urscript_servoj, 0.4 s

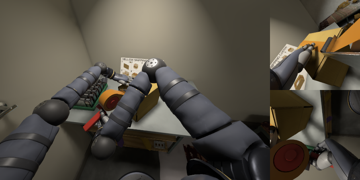R joints 100 -2 -118 124 -143 96 116, 453 45 981, 97 24 3, 8 -20 -98, 17, tips 16 27 124, 21 58 125, 4 60 126, -13 62 122, -27 64 109. L joints 81 -4 -71 36 110 -71 -66, 616 -124 971, -2 -17 -99, 14 98 -17, 32, tips 55 -104 74, 27 -145 96, 5 -156 99, -18 -145 96, -40 -125 83. Torso joints 678. Base. Head -19 41. Camera 128 -26 1397, 71 -24 -66, -33 -95 0
servoj([1.7399, -0.0314, -2.0551, 2.1728, -2.5025, 1.6804, 2.0221]) # right
rq_move(210) # right
set_thumb([0.016, 0.027, 0.124]) # right
set_index([0.021, 0.058, 0.125]) # right
set_middle([0.004, 0.060, 0.126]) # right
set_ring([-0.013, 0.062, 0.122]) # right
set_little([-0.027, 0.064, 0.109]) # right
servoj([1.4064, -0.0693, -1.2348, 0.6360, 1.9178, -1.2476, -1.1475]) # left
rq_move(171) # left
set_thumb([0.055, -0.104, 0.074]) # left
set_index([0.027, -0.145, 0.096]) # left
set_middle([0.005, -0.156, 0.099]) # left
set_ring([-0.018, -0.145, 0.096]) # left
set_little([-0.040, -0.125, 0.083]) # left
set_torso([0.678])
set_base([0.000, 0.000, 0.0000])
set_head([-0.3316, 0.7221])

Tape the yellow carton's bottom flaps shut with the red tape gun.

servoj([1.5856, -0.1421, -2.0993, 2.0225, -2.5306, 1.8785, 1.8520]) # right
rq_move(252) # right
set_thumb([0.030, 0.067, 0.106]) # right
set_index([0.020, 0.048, 0.121]) # right
set_middle([0.004, 0.051, 0.122]) # right
set_ring([-0.013, 0.054, 0.118]) # right
set_little([-0.027, 0.057, 0.107]) # right
servoj([1.4117, -0.0846, -1.2472, 0.6127, 1.9079, -1.2557, -1.1458]) # left
rq_move(176) # left
set_thumb([0.055, -0.104, 0.075]) # left
set_index([0.027, -0.144, 0.095]) # left
set_middle([0.003, -0.153, 0.101]) # left
set_ring([-0.018, -0.145, 0.097]) # left
set_little([-0.040, -0.124, 0.084]) # left
set_base([0.000, 0.000, 0.0007])
